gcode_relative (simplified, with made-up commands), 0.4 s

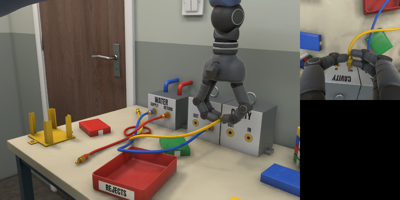R 702 -336 108, 1 0 -100, 11 99 0, 6, tips 0 -16 158, 15 11 160, -15 15 160. Camera -4 -586 362, 80 54 -26, 56 -83 0

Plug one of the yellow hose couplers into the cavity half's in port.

G91 G1 X13.9 Y-39.9 Z-45.4 A0.0 B-0.2 C-1.5 S0.0
